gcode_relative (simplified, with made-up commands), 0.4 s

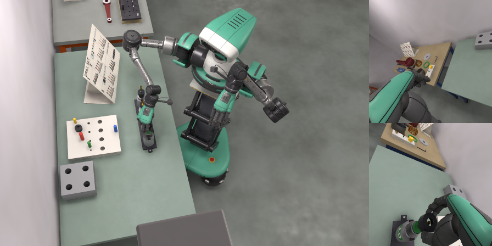R 471 -189 189, 0 0 -100, 99 12 0, 35, tips 14 21 124, 24 71 125, 6 71 126, -10 43 56, -22 42 51. L 437 153 539, 0 0 -100, -100 0 0, 96, tips 15 12 123, 21 -106 124, 4 -106 125, -13 -107 122, -28 -104 102. Base. Camera 1299 337 1834, -49 -19 -85, -47 88 8

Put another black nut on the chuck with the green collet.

T1 G91 G1 X-0.4 Y0.0 Z-36.5 A0.0 B0.0 C0.0 S19.7
